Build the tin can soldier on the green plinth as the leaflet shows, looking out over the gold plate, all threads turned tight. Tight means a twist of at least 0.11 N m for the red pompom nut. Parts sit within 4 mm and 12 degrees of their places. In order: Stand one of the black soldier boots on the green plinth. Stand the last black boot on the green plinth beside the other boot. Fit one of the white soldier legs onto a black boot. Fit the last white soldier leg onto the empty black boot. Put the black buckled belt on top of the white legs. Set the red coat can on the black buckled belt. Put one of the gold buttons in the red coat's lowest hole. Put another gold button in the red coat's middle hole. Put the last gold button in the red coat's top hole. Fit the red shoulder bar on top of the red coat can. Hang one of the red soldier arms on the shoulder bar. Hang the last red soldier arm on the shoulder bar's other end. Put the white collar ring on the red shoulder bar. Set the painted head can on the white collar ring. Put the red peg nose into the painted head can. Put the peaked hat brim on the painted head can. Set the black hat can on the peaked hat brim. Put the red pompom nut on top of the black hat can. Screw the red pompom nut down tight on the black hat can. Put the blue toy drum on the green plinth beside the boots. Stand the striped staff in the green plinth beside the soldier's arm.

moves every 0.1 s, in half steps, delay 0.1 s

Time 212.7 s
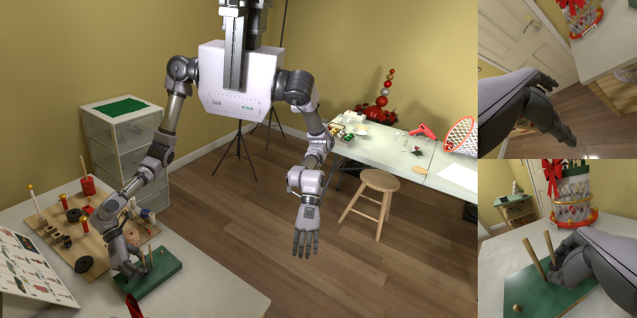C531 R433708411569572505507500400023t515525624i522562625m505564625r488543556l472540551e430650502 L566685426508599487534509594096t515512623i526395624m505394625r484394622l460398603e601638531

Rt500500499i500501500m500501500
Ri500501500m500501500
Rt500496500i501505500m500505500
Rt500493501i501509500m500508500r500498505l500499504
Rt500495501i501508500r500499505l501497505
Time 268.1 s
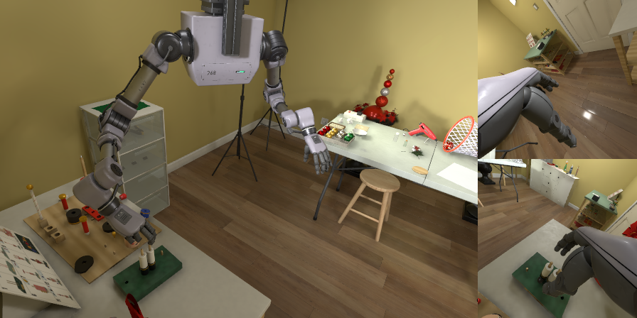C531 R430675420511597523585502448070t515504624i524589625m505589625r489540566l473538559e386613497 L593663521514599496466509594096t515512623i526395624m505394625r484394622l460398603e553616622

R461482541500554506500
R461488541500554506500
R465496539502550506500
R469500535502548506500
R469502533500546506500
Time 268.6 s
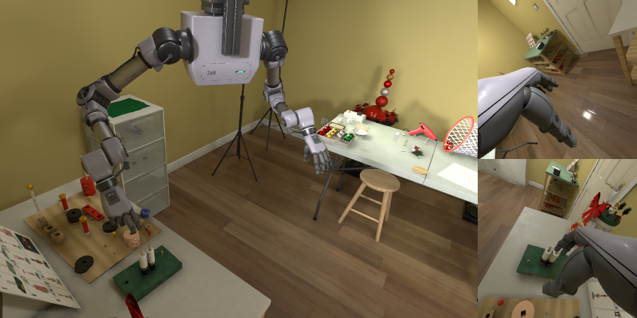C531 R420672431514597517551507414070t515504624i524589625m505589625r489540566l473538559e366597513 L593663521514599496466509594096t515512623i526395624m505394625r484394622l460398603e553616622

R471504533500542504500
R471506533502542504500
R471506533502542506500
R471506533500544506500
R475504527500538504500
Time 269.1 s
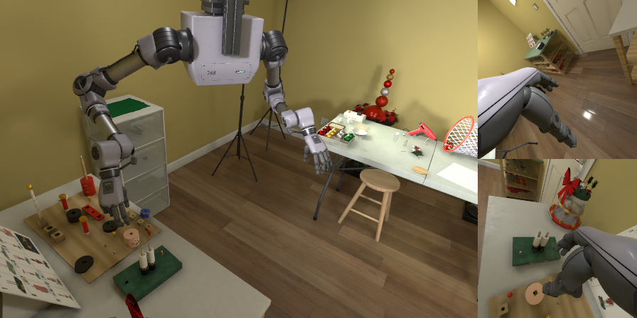C531 R412673440515598511513509401070t515504624i524589625m505589625r489540566l473538559e362591523 L593663521515599496466509594096t515512623i526395624m505394625r484394622l460398603e553616622

R481504519500528504500
R488502510500516504500
R496502504500506500500
hold
hold
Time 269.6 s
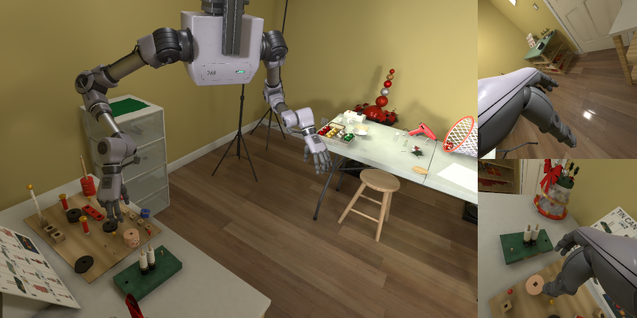C531 R409674442515598509499509400070t515504624i524589625m505589625r489540566l473538559e361591526 L593663521515599496466509594096t515512623i526395624m505394625r484394622l460398603e553616622

hold
R500506498e502510500 L500508500e500508500
R500522500e502524500 L500522500e500522500
R500538500e504542502 L500538500e498536500
R500550500e510558508 L500550500e494544498
R500548500e510556508 L500548500e496544498
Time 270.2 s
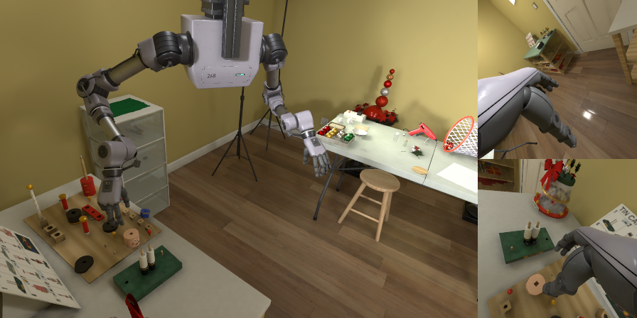C531 R409679442515598509499509400070t515504624i524589625m505589625r489540566l473538559e362596526 L593668521515599496466509594096t515512623i526395624m505394625r484394622l460398603e552621622

R500542502e502544502 L500540500e500540500
R500536500e500538498 L500538500e500540500
R500536498e500538498 L500538500e500538500
R500538500e500540500 L500538500e500538500
R500536500e498536498 L500534500e502538502
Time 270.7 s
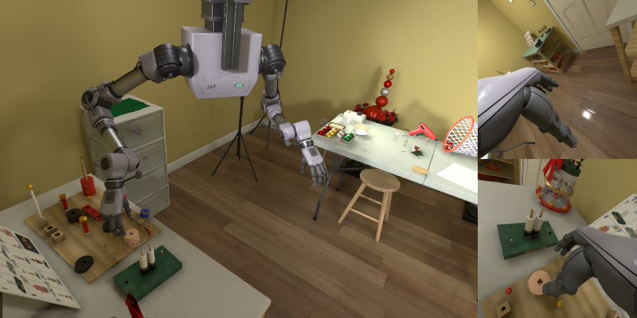C531 R409692442515598509499510400070t515504624i524589625m505589625r489540566l473538559e363611528 L594681521515599496466509594096t515512623i526395624m505394625r484394622l460398603e551634622

R500524500e486518488 L500524500e510534504
Re486502488 Le508518504
hold
hold
L500502500
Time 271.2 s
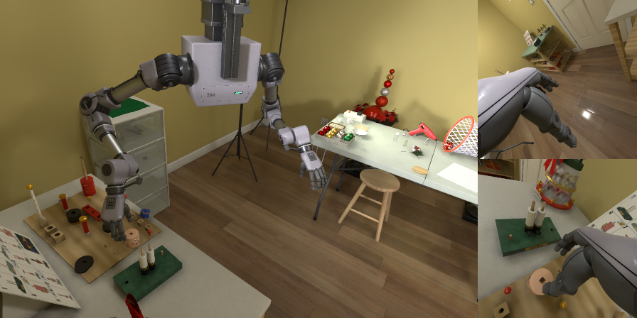C531 R409696442515598509499509400070t515504624i524589625m505589625r489540566l473538559e361613526 L594685521515599496466509594096t515512623i526395624m505394625r484394622l460398603e553638622

hold
R498502502500504502500
R492506504500512502500
R484510509500522502500
R471512521502538506500
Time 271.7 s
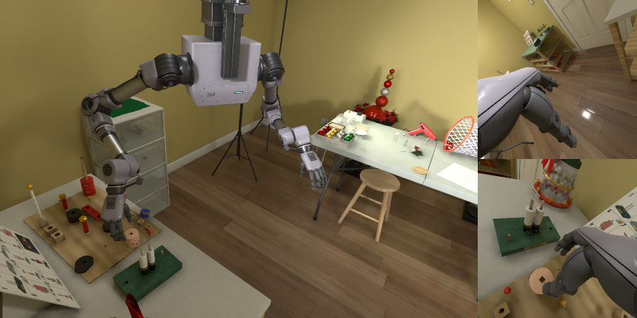C531 R408696443515599508493509401070t515504624i524589625m505589625r489540566l473538559e363615528 L594685521515599496466509594096t515512623i526395624m505394625r484394622l460398603e552638622

R463512533502550508500
R461510539502556508500
R457510541502560510500
R457508543502562510500
R456508547500562510500
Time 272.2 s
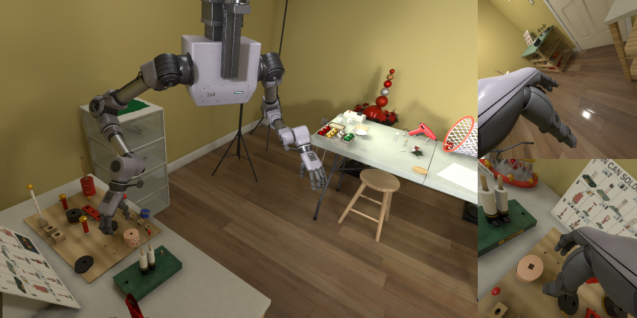C531 R399699451511599504451509413070t515504624i524589625m505589625r489540566l473538559e366619537 L593685521515599496466509594096t515512623i526395624m505394625r484394622l460398603e552638622

R454508546502562510500
R458508547502560508500
R460508545502560510500
R462512547502558510500
R469514541502550508500
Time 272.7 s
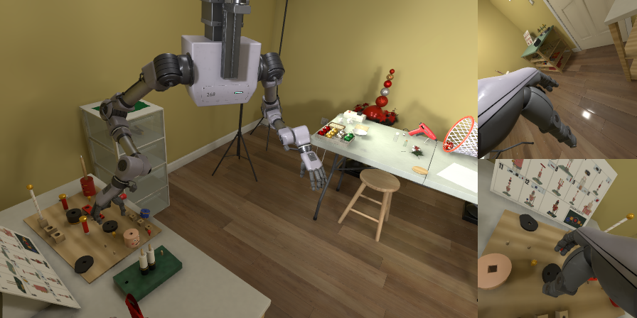C531 R387701463504600500411503455070t515504624i524589625m505589625r489540566l473538559e372625544 L593685521515599496466509594096t515512623i526395624m505394625r484394622l460398603e552638622

R475516531502540506500
R487522516502522504500
R496524504502508502500
R500514500
R500506500
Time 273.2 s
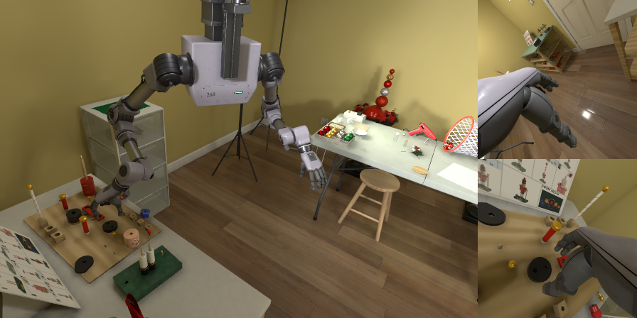C531 R381706470499600500401499484070t515504624i524589625m505589625r489540566l473538559e378631546 L594685521515599496466509594096t515512623i526395624m505394625r484394622l460398603e552638622

hold
hold
hold
R500512496500498498500
R500526492
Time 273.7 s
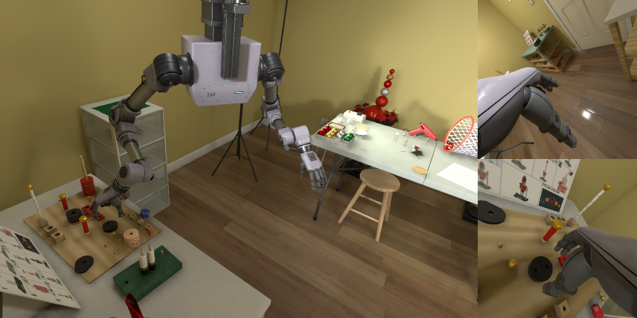C531 R381707470499600501401499483070t515504624i524589625m505589625r489540566l473538559e379631546 L593685521515599496466509594096t515512623i526395624m505394625r484394622l460398603e552638622

R502536488
R502540486
R502534490
R502526494
R500514496
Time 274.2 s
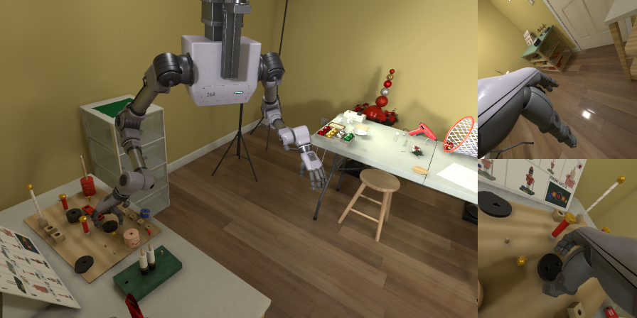C531 R382716467500600501402500483070t515504624i524589625m505589625r489540566l473538559e386638545 L594685521515599496466509594096t515512623i526395624m505394625r484394622l460398603e552638622

hold
R500500500
Rt500502500i500498500m500498500
Rt500506500i499494500m500495500
hold
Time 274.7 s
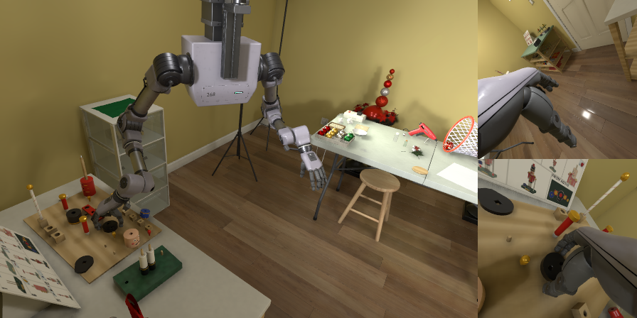C531 R382717467500600501402500483065t515506624i524586625m505587625r489540566l473538559e387639545 L593685521515599496466509594096t515512623i526395624m505394625r484394622l460398603e552638622

Rt500505500i499494500m500495500
Rt500505500i499495500m500495500
Ri500495500m500495500
Rt500499500i500499500m500495500
Rm500495500
Rt500503500i500499500m500499500
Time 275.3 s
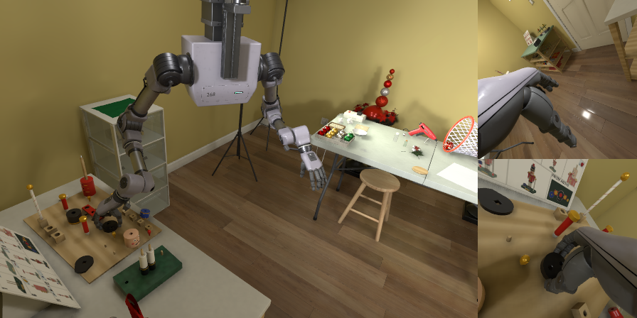C531 R382717467500600501402500483055t515510624i523580625m505580625r489540566l473538559e387639545 L593685521515599496466509594096t515512623i526395624m505394625r484394622l460398603e552638622

Rt501513499i500495500m500497499r500500498l500500499
Rt501521497i499491499m500494498r500500497l500500497
Rt501521497i499490499m500491498r500500497
Rt501521497i499488499m500489498r500500497l500500498
Rr500500497l500500498
Rt502521497r500500497l500500498
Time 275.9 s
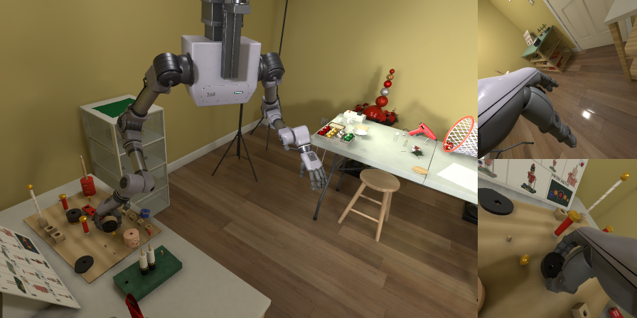C531 R382717467500600501402500483051t514513624i523579626m505579625r489540562l473538556e387639545 L593685521515599496466509594096t515512623i526395624m505394625r484394622l460398603e552638622

Rr500500497l500500498
hold
R500498500t503521497r500501498l500501498
R500484500
R502468498500498500500
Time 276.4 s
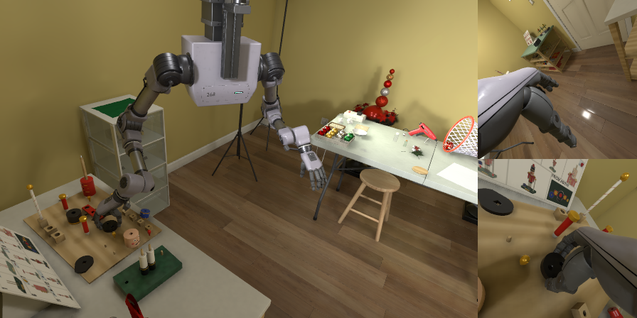C531 R382716467500600500402500483051t515513624i523579626m505579625r488541558l473539553e386638545 L594685521515599496466509594096t515512623i526395624m505394625r484394622l460398603e552638622

R506464494500494500500r500501499l500501498
R512468490500492500500
R516472487500490500500
R521476483500486500500r500501499l500501500
R527472477500482500500
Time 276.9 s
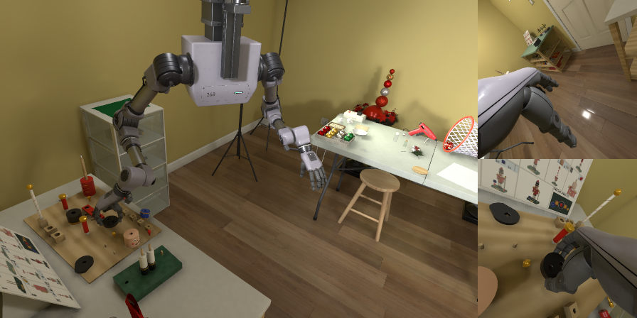C531 R386707464500600500403500474051t515513624i523579626m505579625r488542556l472540551e383636544 L593685521515599496466509594096t515512623i526395624m505394625r484394622l460398603e552638622

R533468471500478500500
R545456460500468500500
R560444448500460500500
R572436434500450500500
R581438427500444498500
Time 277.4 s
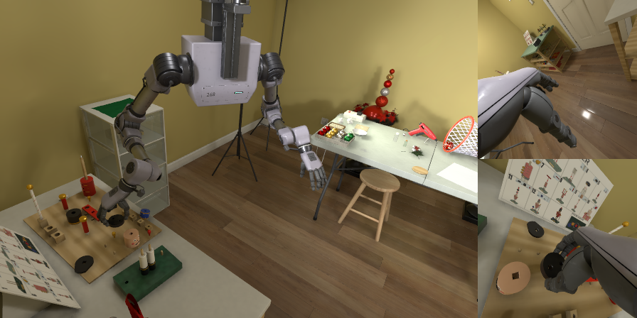C531 R397696453500600501414500449051t515513624i523579626m505579625r488543556l472540551e385638542 L593685521515599496466509594096t515512623i526395624m505394625r484394622l460398603e552638622

R583438423500440498500
R583440421500438500500
R581448421498436500500
R581456421498434498500
R579466421500434500500
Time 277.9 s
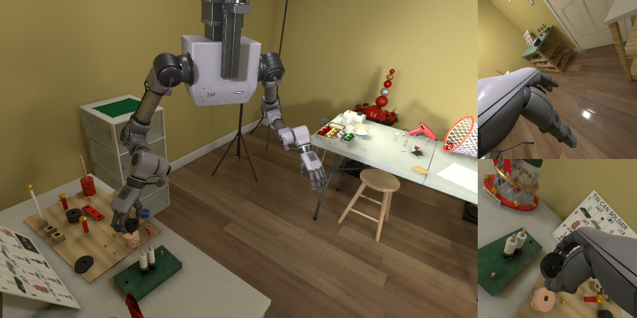C531 R422679430500600500462500407051t515513624i523579626m505579625r488543556l472540551e396647526 L593685521515599496466509594096t515512623i526395624m505394625r484394622l460398603e552638622

R575478423500438500500
R558500438500448498500
R540516453500458498500
R521526475500476500500
R508526490498490500500
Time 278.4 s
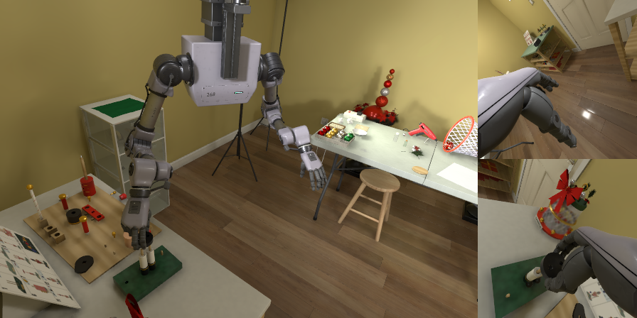C531 R436679414500600500505500400051t515513624i523579626m505579625r488543556l472540551e405650513 L593685520515599496466509593096t515512623i526395624m505394625r484394622l460398603e552638622

R502518500
R498508500
hold
hold
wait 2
R500504500
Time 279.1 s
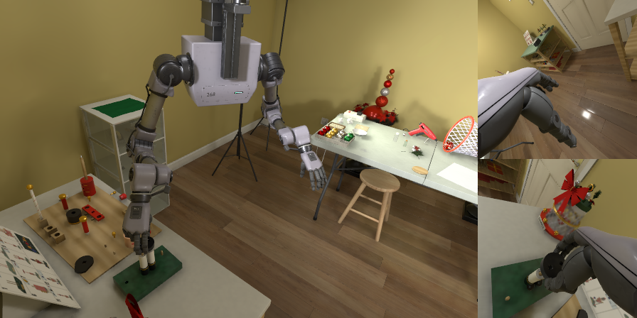C531 R436682414500600499506499400051t515513624i523579626m505579625r488543556l472540551e406650513 L593685521515599496466509594096t515512623i526395624m505394625r484394622l460398603e552638622

R500510502
R500512502t501521497i499489498
R500510500500498500500
R500510500
R500510500
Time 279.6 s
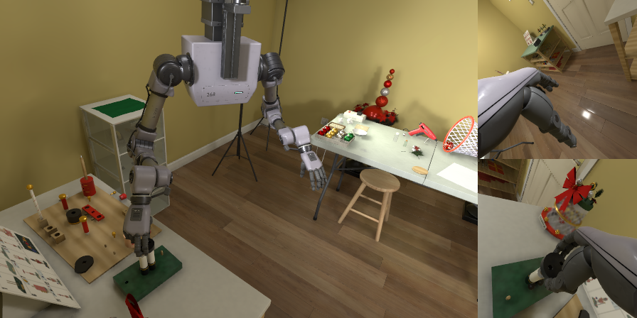C531 R436684414500600499507499400051t514513624i523578625m505579625r488543556l472540551e406651514 L593685521515599496466509594096t515512623i526395624m505394625r484394622l460398603e552638622

R500512500
R500510500
R500510500
R500510500
R500510500502498498500
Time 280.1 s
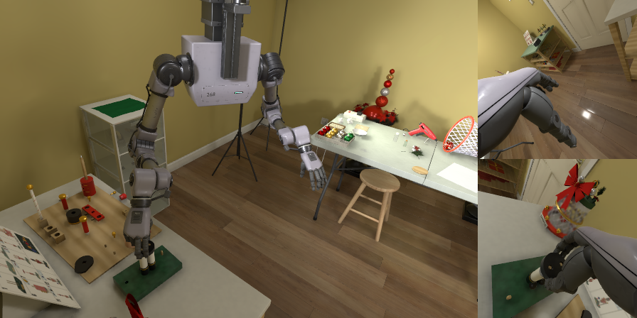C531 R436687414500600500507500400051t514513624i523578625m505579625r488543556l472540551e407651515 L593685521515599496466509594096t515512623i526395624m505394625r484394622l460398603e552638622

R500512500
R500510500500500500500
R500510500
hold
hold
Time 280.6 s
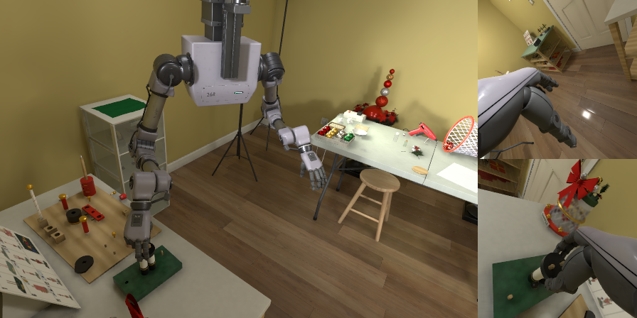C531 R436690414500600500508500400051t514513624i523578625m505579625r488543556l472540551e407651515 L594685521515599496466509594096t515512623i526395624m505394625r484394622l460398603e552638622

hold
Rt501511499i500495499m500495499
Rt500499500i500499500m500499500
Ri500501500m500501500
hold
Rt500501500i500501500m500501500
Rt500499500i500501500m500501500
Rt500496500i501505500m500505500
Rt501492500i501508500m500508500r500498505l500498504
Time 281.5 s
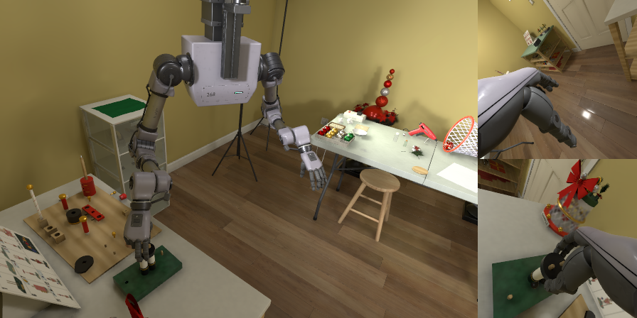C531 R436690414500600500508500400056t514510624i524581625m505581625r488543556l472540551e407651515 L593685521515599496466509594096t515512623i526395624m505394625r484394622l460398603e552638622

Rt501495500r500497506l501497505
Rr500498507l501498506
Rr500499505l500499504
Rt500501500r500500504l500500503
R496490500
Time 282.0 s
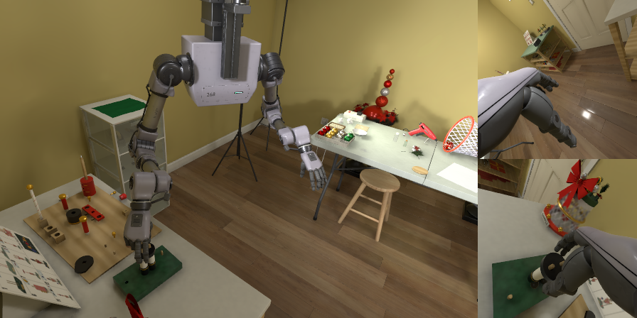C531 R436690414500600500508500400069t515504624i524588625m505589625r489540564l473537558e407651515 L593685521515599496466509594096t515512623i526395624m505394625r484394622l460398603e552638622

R490470500
R482454499504492498500t500503500i500498500m500499500
R470448497510480498500t500507500i500496500m500497499r500500499l500500499
R460456503514466496500t500501500i500499500m500499500r500500501l500500501
R453474514520456493500l500500501
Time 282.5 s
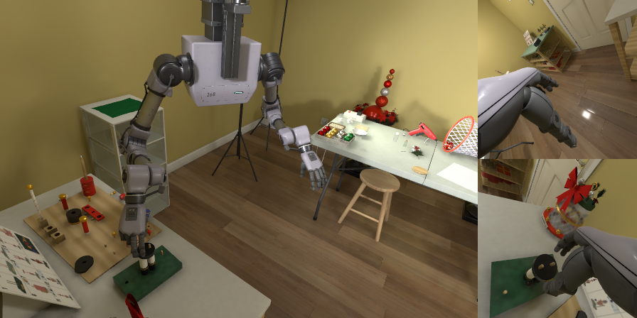C531 R431680414501600505518504402062t515509624i524586625m505587625r489540565l473537559e389641509 L594685521514599496466509594096t515512623i526395624m505394625r484394622l460398603e553638622

R449490530524452493500r500500501
R447500538524452493500
R446506546524452491500
R444508550526450491500
R440510556526448493500
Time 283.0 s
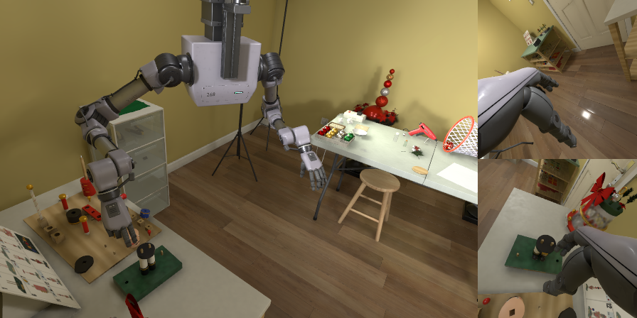C531 R419679423500597524555520419065t515507624i524587625m505587625r489540567l473538560e365613501 L593685521514599496466509594096t515512623i526395624m505394625r484394622l460398603e553638622

R440512562524450493500
R434516572526446491500
R427520580530442491500
R425524587530438491500
R423526595530438491500
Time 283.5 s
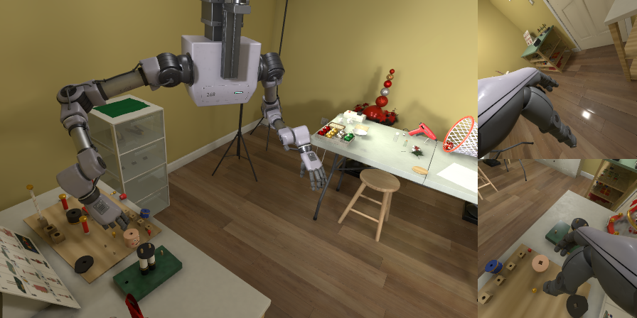C531 R399683445487588547590530468065t515507624i524587625m505587625r489540567l473538560e360598496 L593685520515599496466509594096t515512623i526395624m505394625r484394622l460398603e552638622

R421528599530438491500
R422528601530440493500
R424528603530442493500
R422530605528444493500
R424530605526446493500
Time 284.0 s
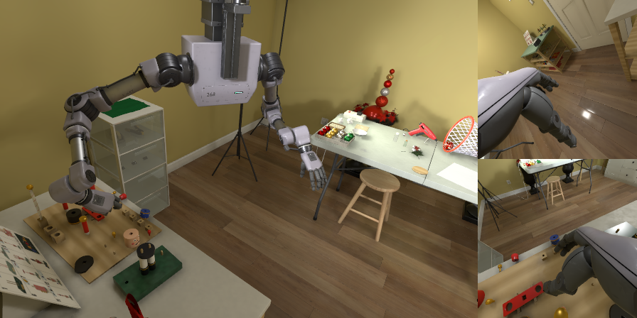C531 R377690472465576555593522529065t515507624i524587625m505587625r489540567l473538560e362608504 L593685520515599496466509594096t515512623i526395624m505394625r484394622l460398603e552638622

R426528606526450495500
R424528609524452495500
R426528608522454495500
R430524602520458497500
R441522594516466497500
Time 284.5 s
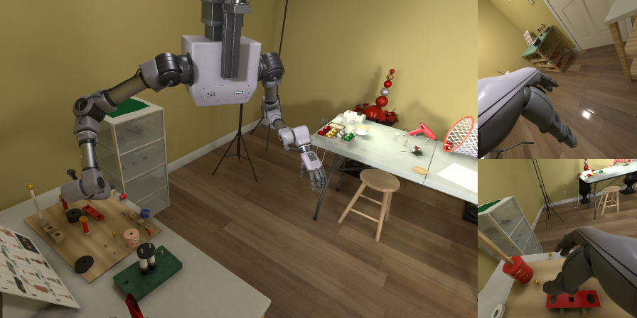C531 R357697500445567550571506570065t515507624i524587625m505587625r489540567l473538560e362613518 L593685521515599496466509594096t515512623i526395624m505394625r484394622l460398603e552638622

R451522574512476498500
R466522547506488500500
R483520523502494500500
R494510508
R498504502
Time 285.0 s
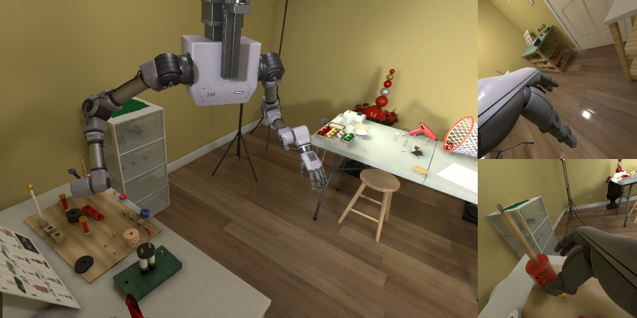C531 R347701514439564546560500580065t515507624i524587625m505587625r489540567l473538560e363616525 L593685521515599496466509594096t515512623i526395624m505394625r484394622l460398603e552638622

hold
R500500500
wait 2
R490506508500502500500
R479510515
R471514521
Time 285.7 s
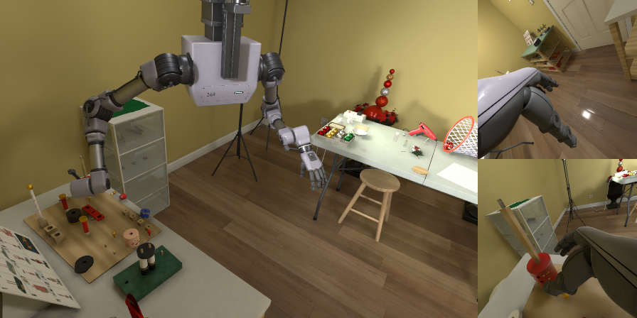C531 R345703516439564547561500580065t515507624i524587625m505587625r489540567l473538560e364617526 L593685521515599496466509594096t515512623i526395624m505394625r484394622l460398603e552638622

R469516523
R473514521
R481510515
R490506508
hold
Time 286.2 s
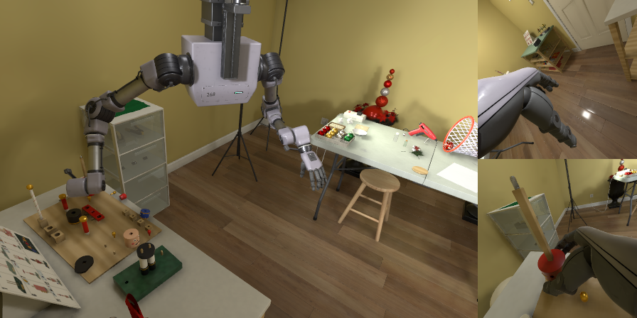C531 R338706520439564547561500580065t515507624i524587625m505587625r489540567l473538560e365618528 L593685521515599496466509594096t515512623i526395624m505394625r484394622l460398603e552638622

hold
Rt500502500i500498500m500498500
Rt500505500i499495500m500495500
Rt500505500m500495500
Rt500505500i499495500m500495500
Rt500504500i500495500m500495500
Rt500504500i500495500m500495500
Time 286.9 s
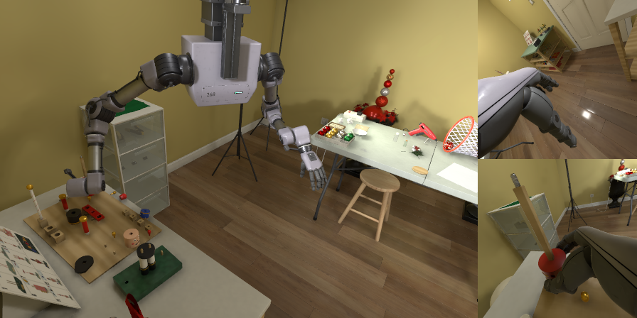C531 R338706520439564546561500580055t515511624i524582625m505582625r489540567l473538560e365618528 L593685521515599496466509594096t515512623i526395624m505394625r484394622l460398603e552638622

Rt500499500i500499500m500499500
Rt501515498i500494499m500494498r500500498l500500499
Rt502531494i499487498m500487496r500500497l500500497
Rt504542487i498480496m500481494r500500497
Rt504540488r500500497l500500497
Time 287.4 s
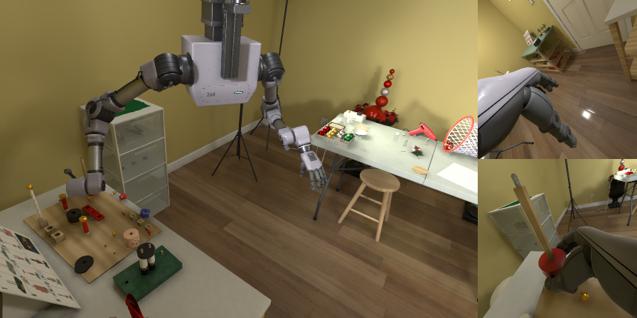C531 R338706520439564546560500580049t515515624i523578625m505579625r489540564l473538558e365618528 L593685521515599496466509594096t515512623i526395624m505394625r484394622l460398603e552638622

Rt504541487i498478495m500478494r500500497l500500498
Rr500500497l500500498
Rr500500497l500500498
hold
R500496500r500501497l500501498
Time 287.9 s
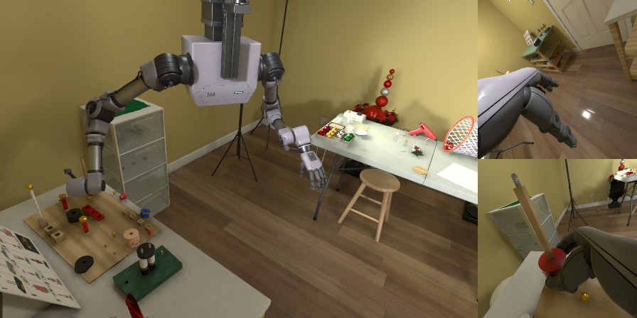C531 R338706520439564546561500580048t514515624i523578625m505578625r489540560l473538554e365618528 L593685521515599496466509594096t515512623i526395624m505394625r484394622l460398603e552638622

R500480500
R504458494500504500500
R525440467500516500500t505541486r500501499l500501498
R550432438500532500500
R567432418500542500500
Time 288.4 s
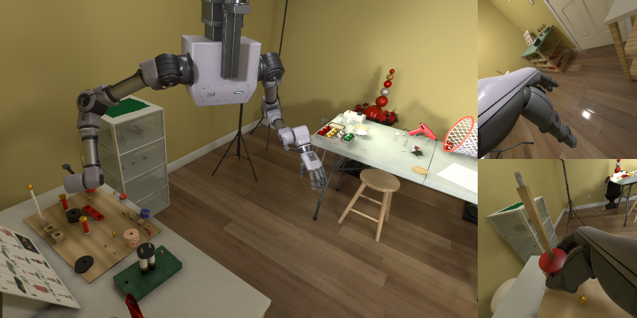C531 R342696516442564551566500575048t514515624i523578625m505578625r488542557l473539552e357603518 L593685521514599496466509594096t515512623i526395624m505394625r484394622l460398603e552638622

R575438409500546500500r500501499l500501499
R577446407500548498500
R579452405502550498500
R581456401502550500500
R583460403500550500500
